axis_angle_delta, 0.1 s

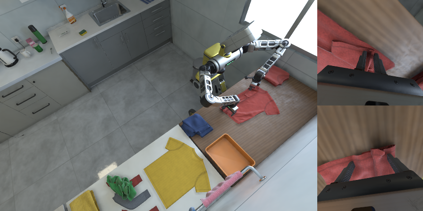R 349 -165 17, -4 1 -100, -100 0 4, 95. L 306 178 27, 0 0 -100, -35 94 0, 22. Base. Camera 651 -923 1345, -49 18 -86, 55 82 -14

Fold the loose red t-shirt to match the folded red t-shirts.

right position: -0.1 0.0 -0.2; rotation: -0.28 0.96 -0.02 0.5
left position: 0.0 0.0 0.0; rotation: 0.64 0.50 0.58 0.1; gripper: 2.4
base: 0.0 0.0 0.0
